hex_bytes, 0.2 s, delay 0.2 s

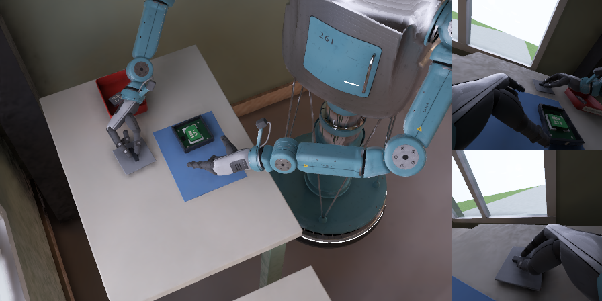R -284 1317 852, 35 62 -70, -89 0 -45, 1, tips 16 34 124, 17 57 126, 6 44 66. L -79 1292 830, -58 47 67, 74 -3 67, 72, tips 16 12 123, 16 -106 124, 6 -44 74. Base. Camera 1340, -2 84 54, 100 2 0

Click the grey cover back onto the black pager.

8BB71477E800800800FFF80080080080080080080180E7FB8008008008008008003FE800800800800800800800800800800800800
